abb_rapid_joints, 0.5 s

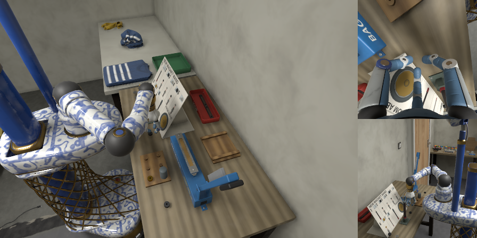R joints 66 94 81 136 -100 87 -50, 374 -3 835, 1 -2 -100, -51 86 -2, 23, tips 0 -19 145, 17 10 144, -17 10 144. Torso joints 579. Base. Camera 294 -781 1642, 20 70 -69, 95 -30 -2
MoveAbsJ [65.9,93.6,81.0,136.0,-100.0,87.0,-50.0], vmax, fine, tool0;
g_MoveTo 23.4;
Set_thumb [0.0,-19.2,144.7];
Set_index [17.2,9.9,144.3];
Set_middle [-17.3,10.0,144.3];
Set_torso [578.9];
Set_base [0.0,0.0,0.0];

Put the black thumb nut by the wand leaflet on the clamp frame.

MoveAbsJ [59.6,96.0,74.5,136.8,-105.7,84.3,-64.2], vmax, fine, tool0;
g_MoveTo 32.9;
Set_thumb [0.0,-24.5,146.8];
Set_index [21.3,12.0,147.1];
Set_middle [-21.2,12.1,147.1];
Set_torso [582.5];
Set_base [0.1,-0.1,0.0];
